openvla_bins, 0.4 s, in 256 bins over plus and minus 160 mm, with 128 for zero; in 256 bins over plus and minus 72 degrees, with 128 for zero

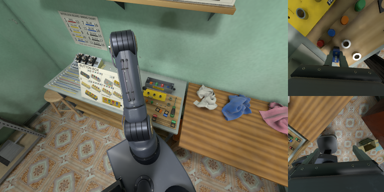R 470 280 271, 0 57 82, 50 71 -49, 110. L -70 58 862, 0 57 82, 39 75 -53, 19. Base. Head 60 55. Camera 1558, 0 -57 -82

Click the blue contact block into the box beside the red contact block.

128 128 128 128 128 128 255 130 97 86 128 127 127 0 128 128 128 128 128
